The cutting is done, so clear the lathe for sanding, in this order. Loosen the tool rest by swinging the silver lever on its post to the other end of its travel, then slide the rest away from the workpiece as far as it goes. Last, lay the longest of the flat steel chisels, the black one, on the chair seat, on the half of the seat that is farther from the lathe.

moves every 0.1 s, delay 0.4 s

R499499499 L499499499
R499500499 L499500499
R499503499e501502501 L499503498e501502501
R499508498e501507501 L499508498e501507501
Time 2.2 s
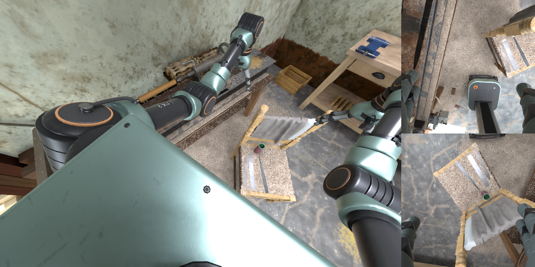C562 R638618317500600500420500560126t500425646i512574647m488574647e592587257 L543618389500600500580500440126t500575645i512426647m488426647e497587329

R499514498e501512501 L499514498e501512501
R499517499e501515501 L499517499e501515501
R499522499e500519501 L499522499e501519501
R499525499e500521501 L499526499e500521501
R499524499e500521501 L499524499e500520501
R499524499e500521501 L499523498e501521501
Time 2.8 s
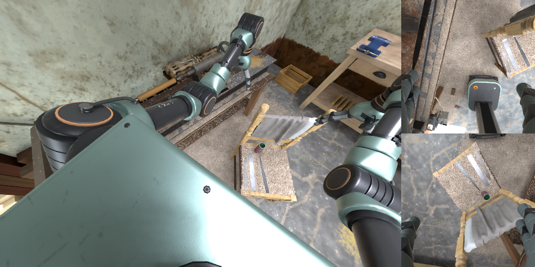C562 R638619317500600500420500560126t500425646i512574647m488574647e592587257 L543619389500600500580500440126t500575645i512426647m488426647e497587329

R499522499e501520501 L499522499e501520501
R499522498e501520501 L499522499e501520501
R499521498e501520501 L499522499e501520501
R499522499e501520501 L499521498e501520501
R499520499e501519501 L499520498e501519501
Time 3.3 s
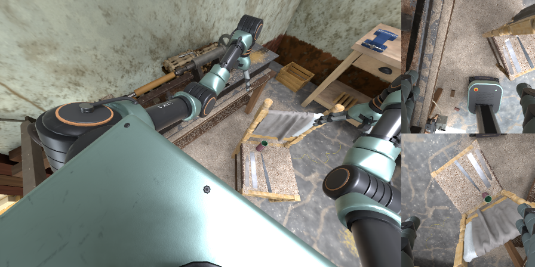C562 R638620317500600500420500560126t500425646i512574647m488574647e592589257 L543620389500600500580500440126t500575645i512426647m488426647e497589328

R499519499e501518501 L499519499e501518501
R499520499e501519501 L499521499e501519501
R499520499e501519501 L499520499e501519501
R499521499e501520501 L499521499e501520501
R499521499e501521501 L500521499e501520501
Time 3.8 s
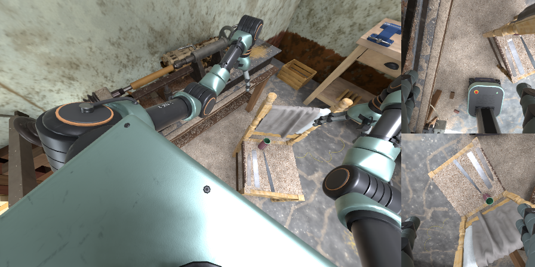C562 R638620317500600500420500560126t500425646i512574647m488574647e592589257 L543620389500600500580500440126t500575645i512426647m488426647e497589328

R499524499e500522501 L499524499e501521501
R499523499e500521501 L499523499e501521501
R499522498e501521501 L499522498e501521501
R499521498e501520501 L499521498e501520501
R499521499e501519501 L499520499e501519501
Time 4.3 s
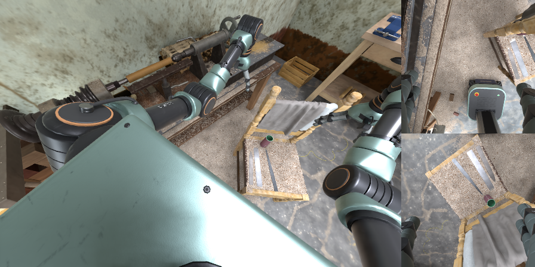C562 R638620317500600500420500560126t500425646i512574647m488574647e592588257 L543620389500600500580500440126t500575645i512426647m488426647e497588329

R499520499e501519501 L499520499e501519501
R499521499e501520501 L499521499e501520501
R499521499e501520501 L500521499e501520501
R499521499e501520501 L500521499e501520501
R499518499e501519501 L499518499e501519501
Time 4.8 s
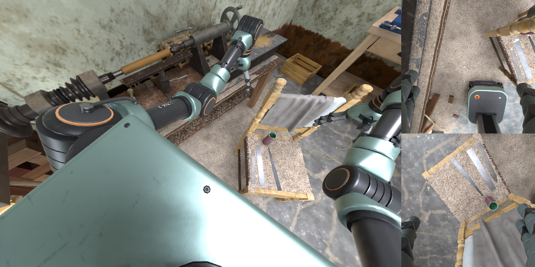C562 R638620317500600500420500560126t500425646i512574647m488574647e592589257 L543620389500600500580500440126t500575645i512426647m488426647e497589329

R499514499e502517502 L499514499e501517502
R499509499e501511502 L499509499e501511502
R499505499 L499505499
hold
R499500498 L499500498
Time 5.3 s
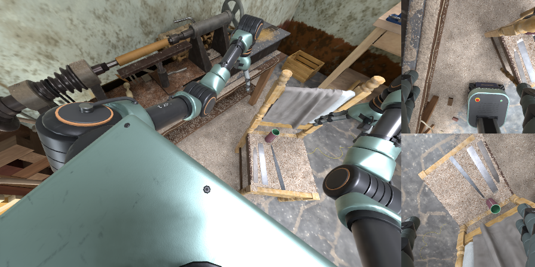C562 R638618317500600500420500560126t500425646i512574647m488574647e592587257 L543619389500600500580500440126t500575645i512426647m488426647e497587329

hold
hold
L499501500t500499500i500501500m500501500
L499505505502501501500t500491500i500509500m500509500
L498511513505501502500t500488500i500512500m500512500
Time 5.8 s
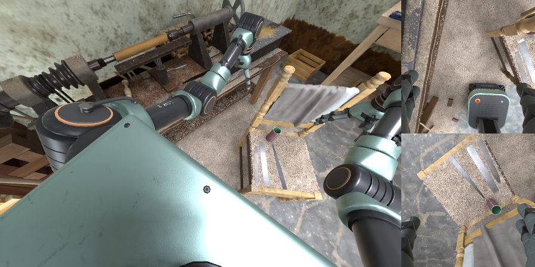C562 R638618317500600500420500560126t500425646i512574647m488574647e592587257 L543618389500600500580500440126t500575645i512426647m488426647e498587329

L495519523509502504500t500489500i500511500m500511500
L490525529513503507500t500492500i500511500m500511500
L482522527515504509500t500493500i500511500m500511500
L475515522516504510500t500494500i500511500m500511500
L467504514517504511500t500494500i500511500m500511500
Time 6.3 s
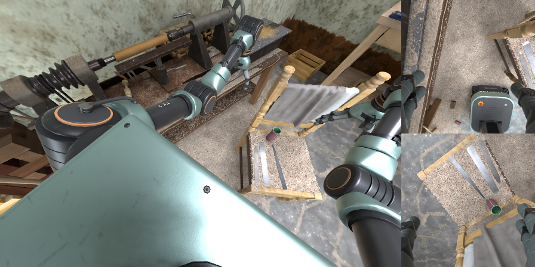C562 R638618317500600500420500560126t500425646i512574647m488574647e592587257 L542623395497600506579506439109t500564646i512438647m488438647e498586329

L461496507517504512500t500494500i500511500m500511500
L457488499515504513500t500493500i500511500m500511500
L454483495514504514500t500492500i500511500m500511500
L451479492514503515500t500491500i500512500m500512500
L451476491513502516500t500491500i500512500m500512500
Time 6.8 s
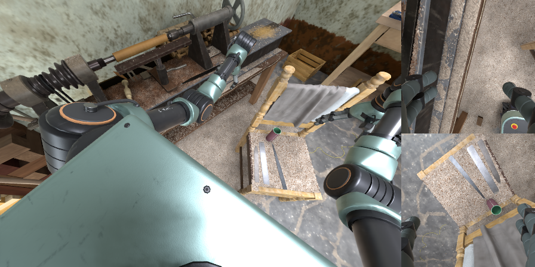C562 R638618317500600500420500560126t500425646i512574647m488574647e592587257 L528629405481592534570537439084t500554646i512454647m488454647e493597324

L451474491512502516500t500491500i500512500m500512500
L454475493511502516500t500491500i500506500m500506500
L456477496511501517500t500489500i500506500m500506500
L462480498510500516500t500488500i500504500m500504500
L471485500507500513500t500494500i500502500m500502500
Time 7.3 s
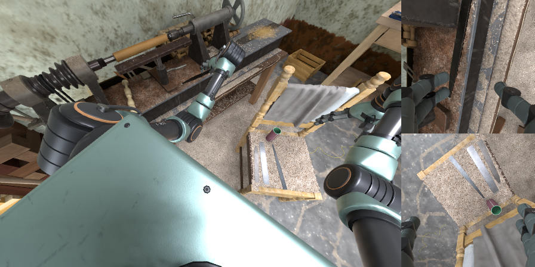C562 R638618317500600500420500560126t500425646i512574647m488574647e592587257 L501616402460572557551569449051t500540646i512472647m488472647e484612314

L481490501505500509500t500493498i500508498m500508498
L491495501t500495500i500501500m500501500
Lt500492498i500505499m500505499
Lt500485495i500509497m500509497
Lt500499500i500498500m500498500
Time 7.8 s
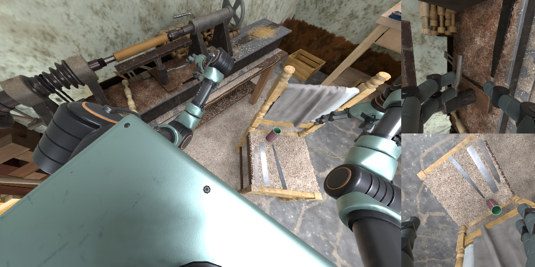C562 R638618317500600500420500560126t500425646i512574647m488574647e593586257 L486608402447553566534585459032t500527645i512479646m488479646e476618310

Lt500504502
Lt500507503
hold
L500498498
hold
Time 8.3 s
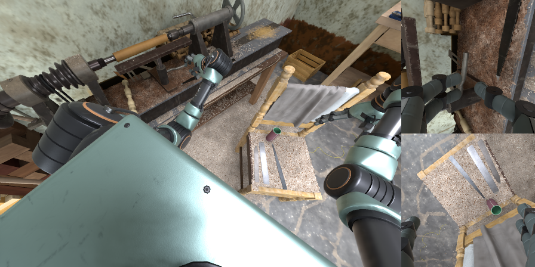C562 R638618317500600500420500560126t500425646i512574647m488574647e592587257 L486608403447553566533585459023t500521644i512480646m488480646e475618310

hold
L499499499
hold
L497501503
L493504509
L487508518
L482513526
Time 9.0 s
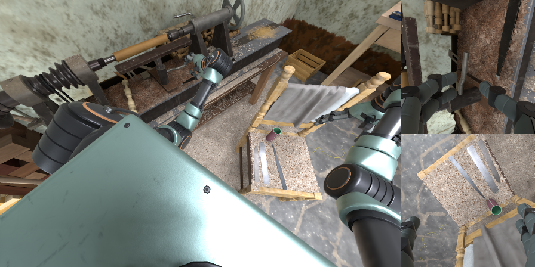C562 R638618317500600500420500560126t500425646i512574647m488574647e592587257 L486608402447553566533585459029t500524646i512477646m488477646e475618309

L480515528
L481514524500500500500
L484513519
L484514518
L486513516t500495500i500504500m500504500
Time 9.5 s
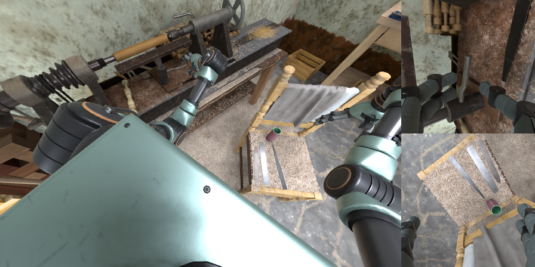C562 R638618317500600500420500560126t500425646i512574647m488574647e592587257 L480613411446553566533585459029t500524646i512477646m488477646e467616316

L487511514
L491507510t500495500i500504500m500504500
L495503504t500495500i500504500m500504500
Lt500495500i500504500m500504500
Lt500495500i500504500m500504500
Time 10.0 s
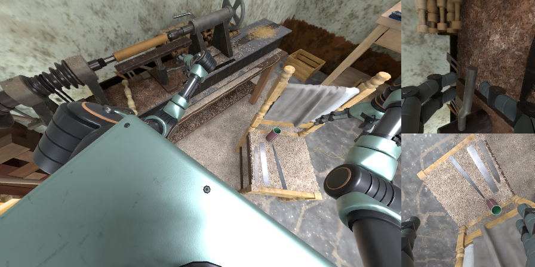C562 R638618317500600500420500560126t500425646i512574647m488574647e593587257 L472620421446553566533585459026t500522646i512479646m488479646e461614320

Lt500495500i500504500m500504500
Lt500495500i500504500m500504500
Lt500495500i500504500m500504500
Lt500495500i500504500m500504500
Lt500495500i500504500m500504500
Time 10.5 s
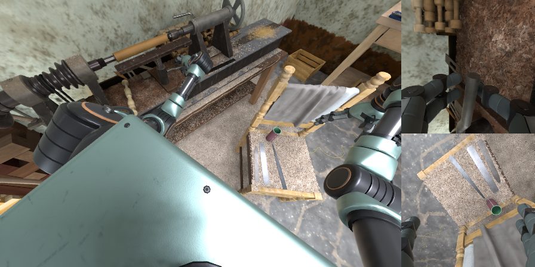C562 R638618317500600500420500560126t500425646i512574647m488574647e593587257 L470622423446553566533585459012t500514646i512485646m488485646e459613321

Li500504500m500504500
Li500504500m500504500
L501499497500502500500i500504500m500504500
L502498494500504500500t500499500i500501500m500501500
L503498491500507500500t500492497i500505498m500505498
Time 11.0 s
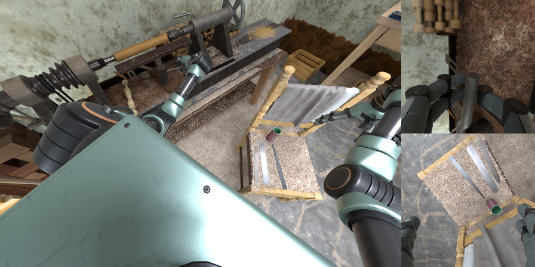C562 R638618317500600500420500560126t500425646i512574647m488574647e593587257 L470622423446553566533585459000t500507646i512490646m488490646e459613321

L504497489500510500500t500484491i500511494m500511494
L504498488500511500500t500476484i500518490m500518490
L504498487500511500500t500476484i500518490m500519490
L505497483500511500500t500478486i500519490m500519490
L506496479500512500500t500479486i500519490
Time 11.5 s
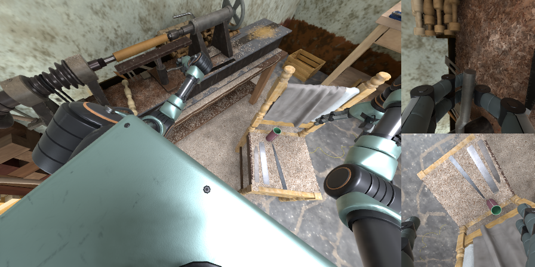C562 R638618317500600500420500560126t500425646i512574647m488574647e593587257 L471622421451553569530585456000t500503645i512494646m488494646e455616318

R501499496 L504495482501512500500
L501495485501511499500
R499499499 L500495486501511500500
L500495485501511500500
L499495484501511500500
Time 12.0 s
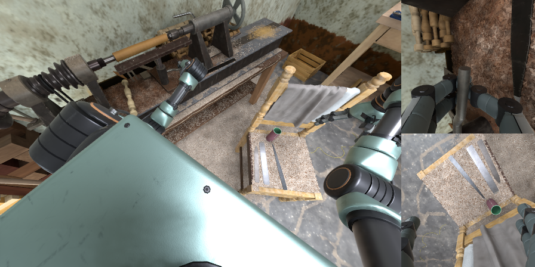C562 R638618317500600500420500560126t500425646i512574647m488574647e593587257 L474622415466554577520584450000t500499643i512496645m488495645e444619311

L498495484501511500500
L497495485500511500500
L496495485500511499500
L495495485501511499500
L494495485501511500500
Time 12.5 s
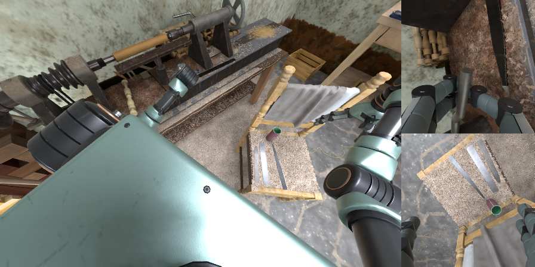C562 R638618317500600500420500560126t500425646i512574647m488574647e592587256 L474622409483553583510585448000t500499643i512497645m488495646e428616308

L493495486500510500500
L494495488500508500500
L495495492500506500500
L497495495
hold
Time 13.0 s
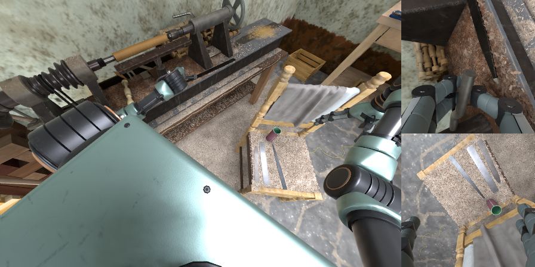C562 R638618317500600500420500560126t500425646i512574647m488574647e592587257 L473622403501553585499585447000t500499643i512497645m488495646e407603308

hold
L501495492
L504495488
L508495484501499499500
L510495481
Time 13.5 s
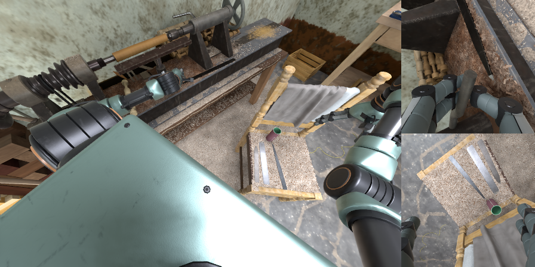C562 R638618317500600500420500560126t500425646i512574647m488574647e592587256 L472622402506554584495584446000t500499643i512497645m488495646e401595310

L511495479
R500498497 L511495480
L510495480
L510495481
R500499497 L510495482
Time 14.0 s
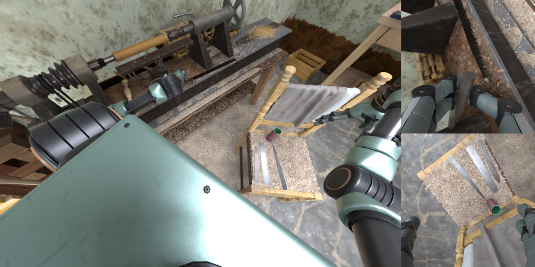C562 R638618316500600500420500560126t500425646i512574647m488574647e593587256 L477622397506554584496584447000t500499643i512497645m488494646e406603306

L508494483
L505494487
L503494490
hold
hold
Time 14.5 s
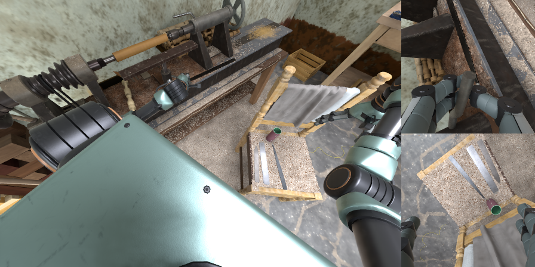C562 R638618316500600500420500560126t500425646i512574647m488574647e593587256 L481622391506554584496584447000t500499643i512496645m488493647e413612300

L510494490498499500500t500485491i500513494m500516492
L519494490495499500500t500495497i500504498m500506498
L528494491492499500500t500501500i500499500m500499500
L532495495491498500500t500501499i500498499m500497500
L533499504492495500500t500503499i500496500m500495500
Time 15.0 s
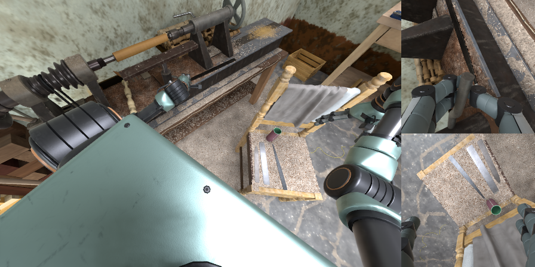C562 R638618316500600500420500560126t500425646i512574647m488574647e593587256 L483622390506555583495584445000t500499643i512496645m488493647e416614299

L530506514493491499500t500512500i500490500m500490500
L524512524496486499500t500521502i500483501m500484500
R499499499 L519515530499482498500t500526502i500477501m500479500
L517516533501481498500t500520502i500483501m500485500
L516516534502480498500
